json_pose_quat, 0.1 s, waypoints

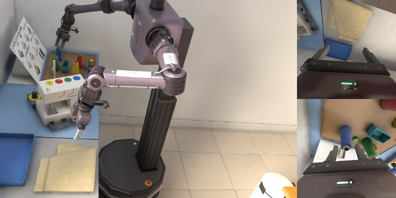R 472 -616 113, 32 12 -94, -35 94 0, 56. L 479 407 320, 24 -10 -97, 1 99 -10, 110. Base. Camera 627 1388 1282, -33 -72 -61, -94 28 18
{"right": {"position": [0.472, -0.616, 0.113], "rotation": [0.170, -0.174, 0.969, 0.032], "gripper": 0.056}, "left": {"position": [0.479, 0.407, 0.320], "rotation": [0.120, 0.000, 0.991, -0.052], "gripper": 0.110}, "base": [0.000, 0.000, 0.000]}

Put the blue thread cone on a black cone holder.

{"right": {"position": [0.473, -0.616, 0.097], "rotation": [0.171, -0.174, 0.969, 0.030]}}
